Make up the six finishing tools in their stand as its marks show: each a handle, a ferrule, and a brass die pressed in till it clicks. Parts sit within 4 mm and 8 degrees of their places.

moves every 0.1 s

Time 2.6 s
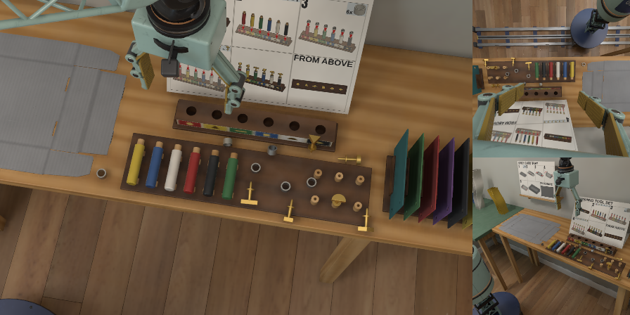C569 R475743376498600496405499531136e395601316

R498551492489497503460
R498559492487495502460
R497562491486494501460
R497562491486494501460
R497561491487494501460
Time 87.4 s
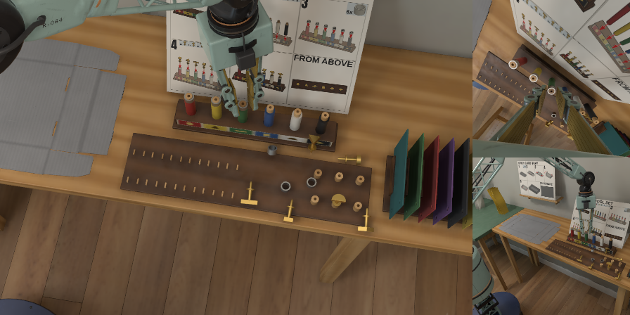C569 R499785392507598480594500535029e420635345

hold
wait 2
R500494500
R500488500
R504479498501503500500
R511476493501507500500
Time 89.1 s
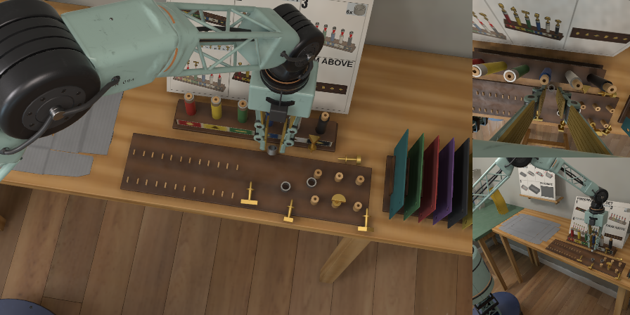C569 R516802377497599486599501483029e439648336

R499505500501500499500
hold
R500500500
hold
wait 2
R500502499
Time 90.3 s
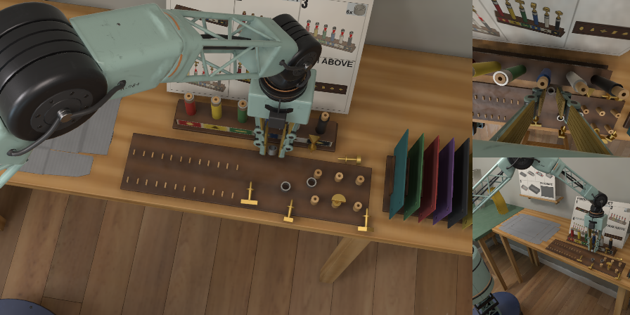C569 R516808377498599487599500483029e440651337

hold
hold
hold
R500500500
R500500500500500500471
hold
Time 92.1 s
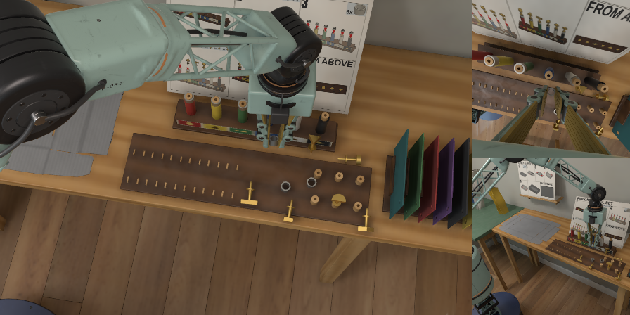C569 R516794377499600494600501497019e436642332

R499459504512481502500
R499462508513480503500
R497469515512482503500
R497480522510485503500
R496494524508488502500
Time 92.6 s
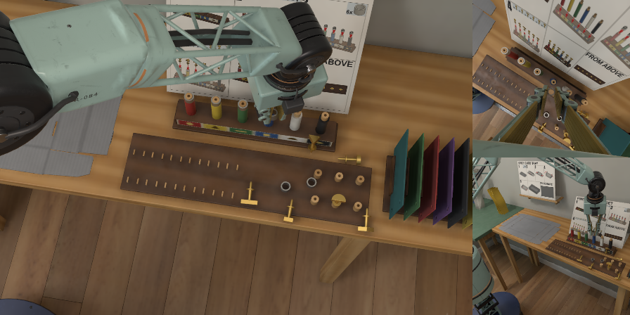C569 R515778385495599513595501530019e432631323

R496503523506492501500
R497507515504496501500
R499508507
R500505502
R500502500501500500500
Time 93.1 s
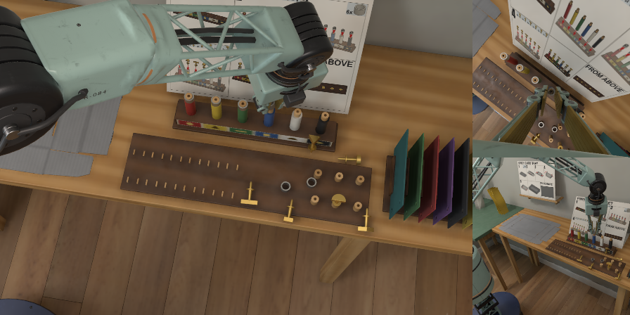C569 R514780390493598517594500535019e433634325

R500500500
hold
hold
hold
hold
R500502500
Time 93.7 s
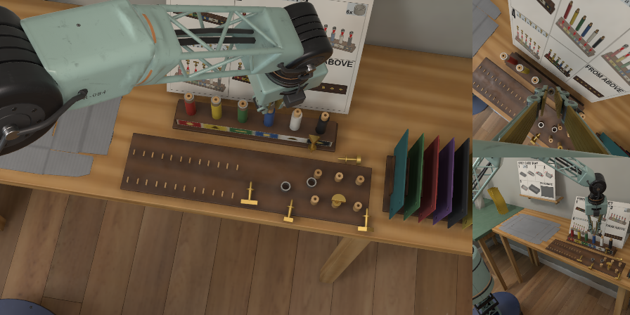C569 R514780390494598517594500535019e433634325

R500504500
R501504499
R501503498
R501502497503500501500
R501502497507500503500
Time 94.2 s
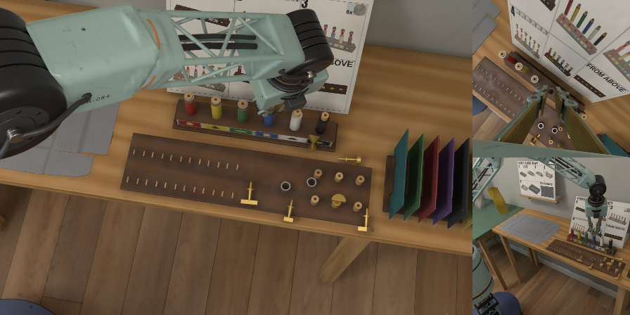C569 R514782389493598519594500535019e434635324

R501502497511500504500
R501503497513500505500
R501504498513500505500
R501505499510500505500
R500506500506500503500
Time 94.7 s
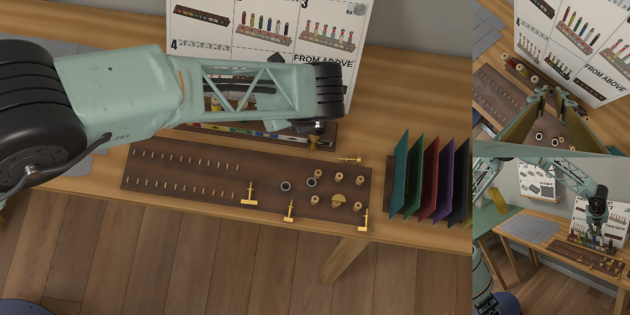C569 R515784388486592537594500535019e440636317

R500505500
R500503500
hold
hold
R500500500500500500510
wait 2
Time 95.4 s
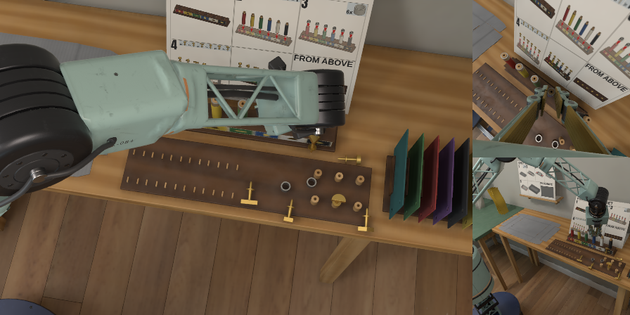C569 R515785388485591538594500535019e441637316

hold
hold
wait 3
R500495499
R501490496
R504486488496500498500
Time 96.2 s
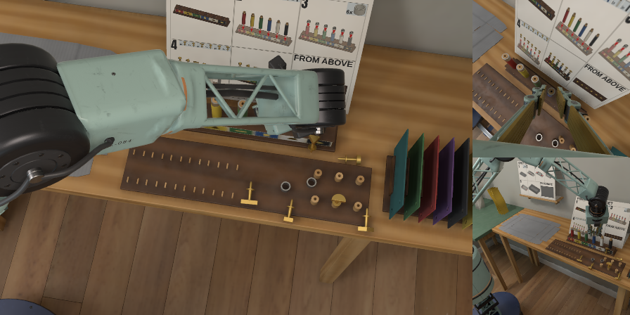C569 R515783388485591538594500535030e441636315

R506488478492500497500
R507499469486500495500
R509512461480500492500
R508522461476500491500
R508525463475500490500
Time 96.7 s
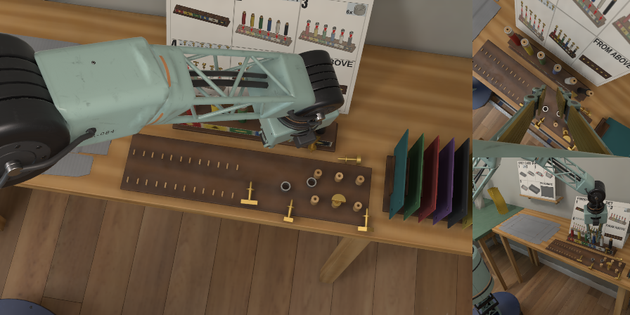C569 R518785371495599513594500535030e437633317

R508526467476500491500
R506526472478500492500
R505525479483499493500
R504524486488499494500
R502518492493500496500
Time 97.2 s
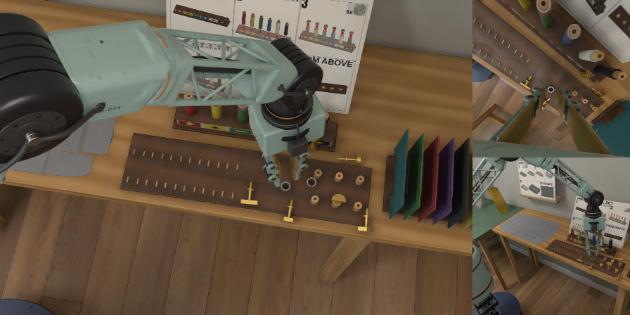C569 R522799357506598483594500535030e438640326

R500512497496500498500
R499506499
R500503500
hold
hold
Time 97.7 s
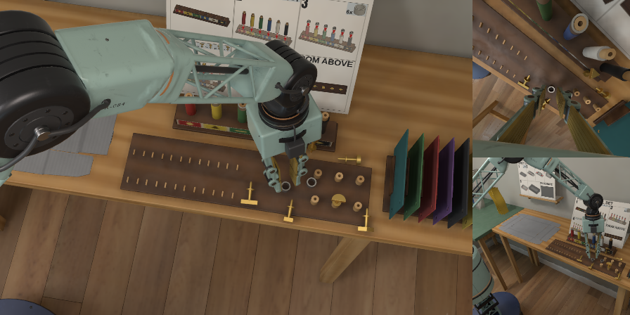C569 R522802356508598480594500535030e439642328

hold
R500502499
R501505499
R501510499
R501513499
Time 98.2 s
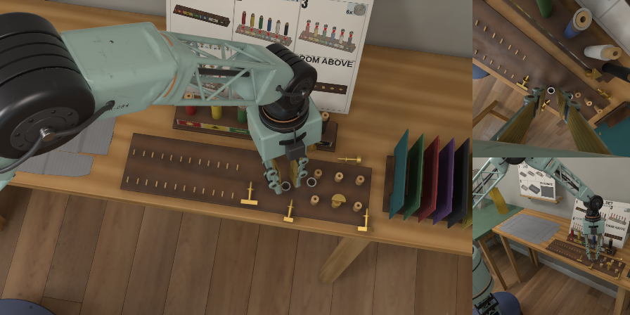C569 R522805356508598480594500535030e439643328

R500511499
R500508499
hold
R500502500
hold
R500500500
R500500500500500500470
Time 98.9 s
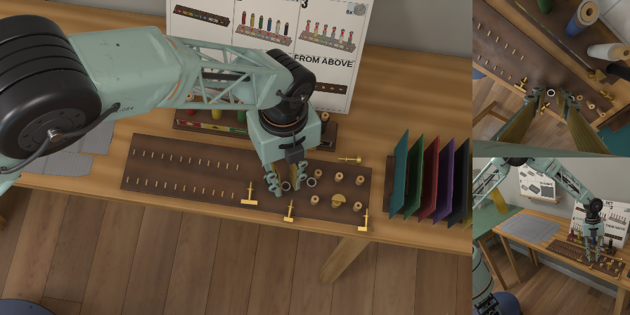C569 R522808355508598480593500535030e441645329

hold
hold
hold
hold
hold
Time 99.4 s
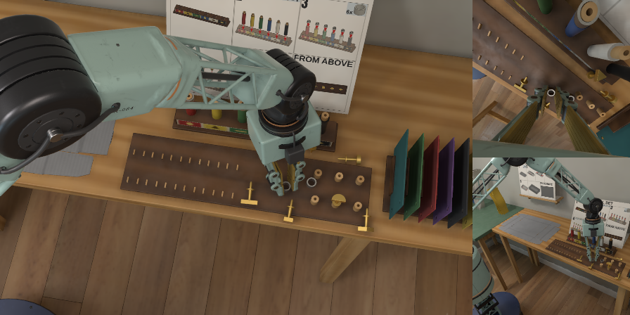C569 R522808355508598480593500535019e441645329

R500493500
R500485501
R501473508502498501500
R504465518504496502500
R506458531506493504500
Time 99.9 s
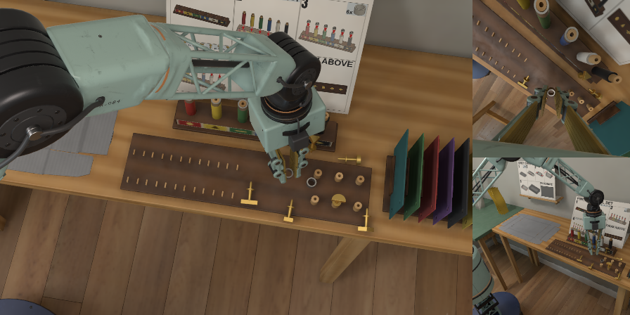C569 R523795361508598484592499540019e437640327

R508458541508490506500
R509462545510489507500
R510468545511489506500
R509478540510491505500
R507490533508493503500
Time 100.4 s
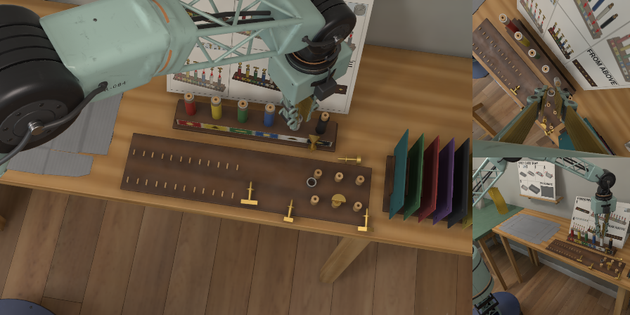C569 R528778383499600499583501556019e437641329

R505502520505496501500
R502508509503498501500
R501507502
hold
hold
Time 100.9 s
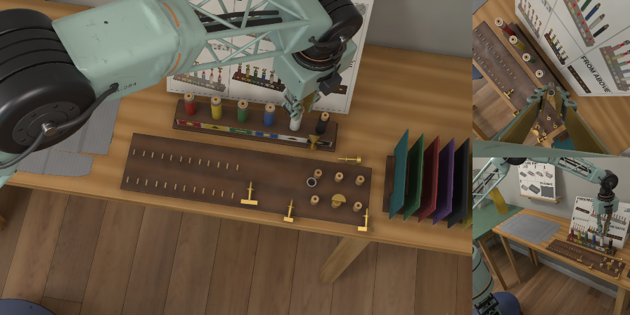C569 R529780387498600502581500558019e439644330

R500500500
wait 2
R500501500
R500504500
R500505500
R500504501500500499500
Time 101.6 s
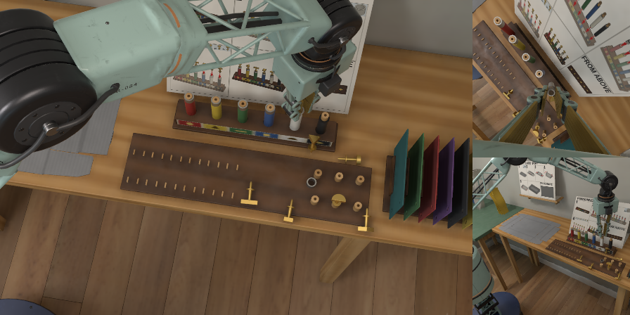C569 R529781387498600502581500558019e440644330

R499501502499500498500
R498501502496500496500
R498502502492500494500
R498503503489500493500
R498503503488500492500
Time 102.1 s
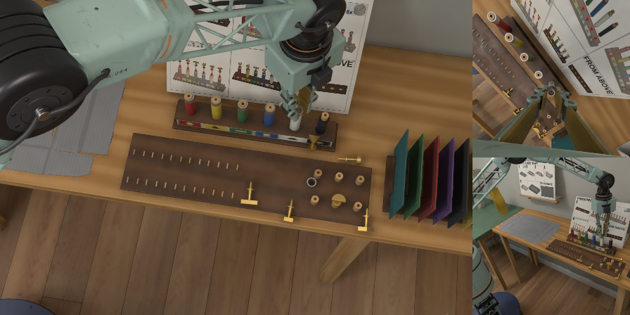C569 R528782388505600494581500558019e436644335

R499504502489500492500
R500504501492500494500
R500505501
R500504500
hold
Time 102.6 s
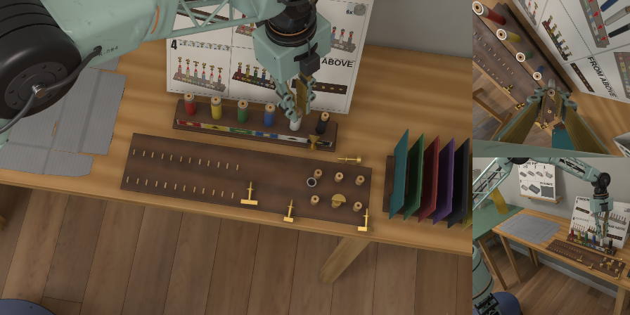C569 R527785389513598482581500558019e433646342

R500500500
hold
hold
R500500500500500500510
hold
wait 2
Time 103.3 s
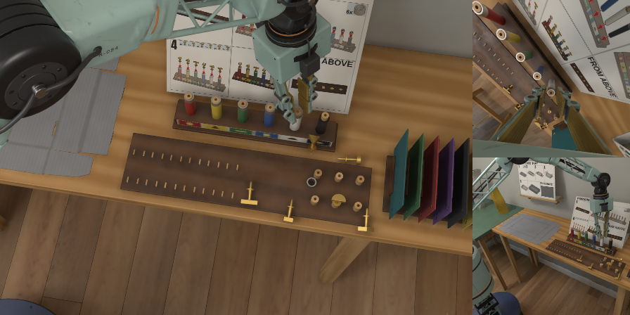C569 R527785389513598483581500558030e433646342

hold
hold
R500493500
R500487498500501500500
R504485485501506499500
R510490471501513499500
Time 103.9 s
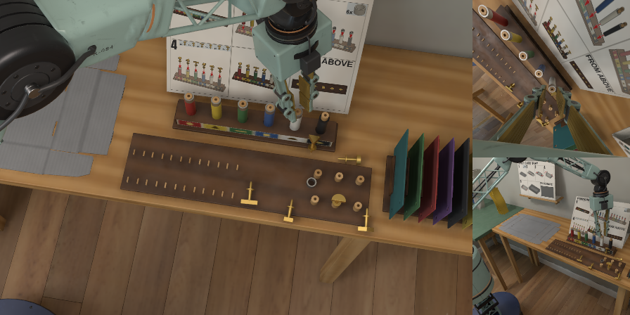C569 R528780387513598482583499555030e432643339

R513495459502520499500
R514500456502525500500
R514508457502527500500
R513519462501527500500
R508530469499526501500
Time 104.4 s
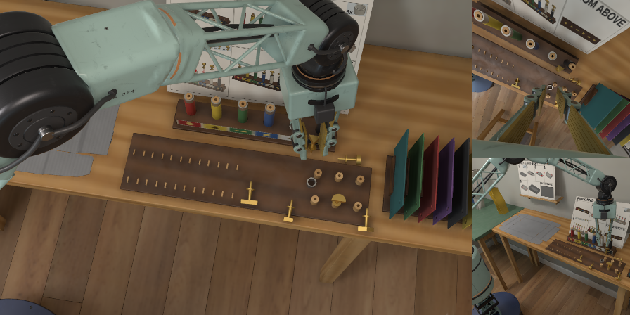C569 R535783364506598482599497513030e440643328

R506536476499523501500
R503537485498517501500
R501532491498511501500
R500523497499505501500
R500515498
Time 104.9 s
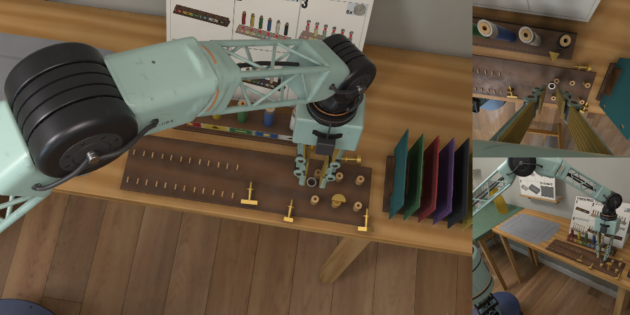C569 R536801356497598480599500484030e450656327

R500505499
R500502500500500499500
hold
hold
hold
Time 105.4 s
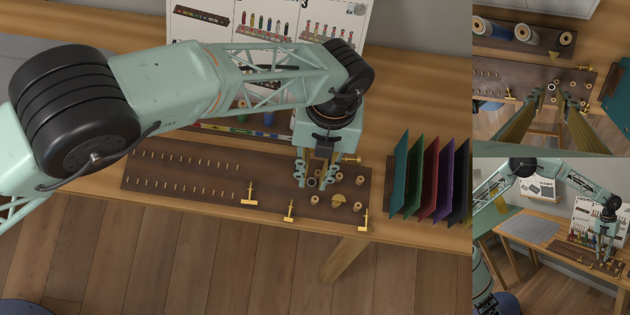C569 R537802356498598480599499484030e450656327

R500502499
R500505499
R500510499
R500513499
R500512498
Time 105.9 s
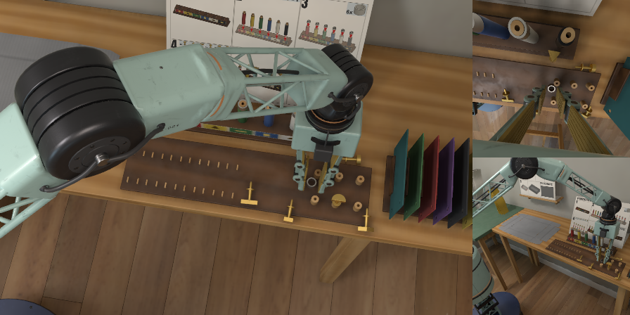C569 R537806356497598479599499484030e451658327

R500508499
R500503500500500500500
R500501500
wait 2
R500500500500500500470
hold
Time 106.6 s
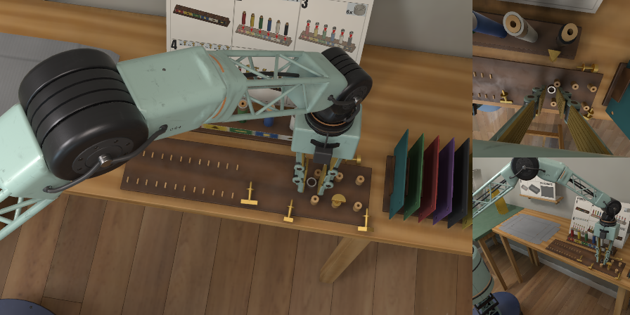C569 R536808355497598479599499484030e452660327

hold
hold
hold
hold
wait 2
R500494500
